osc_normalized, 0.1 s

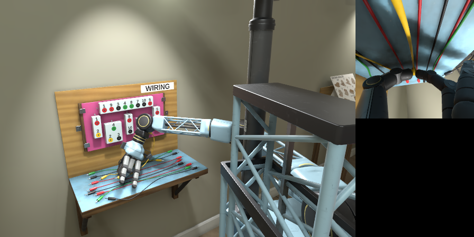R -470 675 761, -50 -28 -82, 29 -95 15, 5, tips 0 -17 158, 30 120 161, 0 11 161, -30 119 162. Base. Camera -377 -357 1342, 17 94 -29, 98 -18 -1

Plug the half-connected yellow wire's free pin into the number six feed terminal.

[0.012, 0.002, 0.041, 0.000, 0.000, 0.000, 1.00, 0.000, 0.000, 0.000, 0.000, -0.011, 0.007, 0.000, -0.007, -0.003, 0.000, -0.007, 0.007, 0.000, 0.000, 0.000]
